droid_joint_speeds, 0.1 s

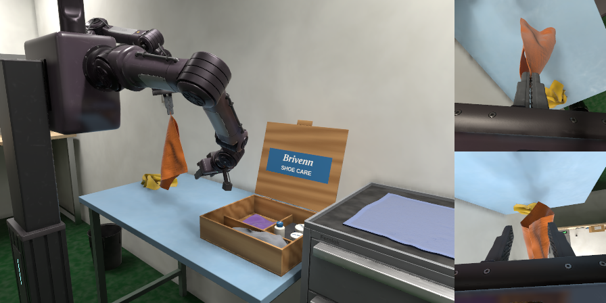R joints 27 85 -66 114 -21 29 40, 385 -205 199, 21 82 -53, -97 25 0, 49. L joints 129 26 -109 113 -70 25 48, 432 49 406, 11 -7 -99, -76 64 -12, 2. Torso joints 861. Base. Camera -363 -1035 523, 71 68 -21, 69 -72 0

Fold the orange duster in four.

[0.00, 0.00, 0.00, 0.00, 0.00, 0.00, 0.00, 0.55, 0.00, 0.00, 0.00, 0.00, 0.00, 0.00, 0.00, 1.00, 0.000, 0.000, 0.000, 0.00]
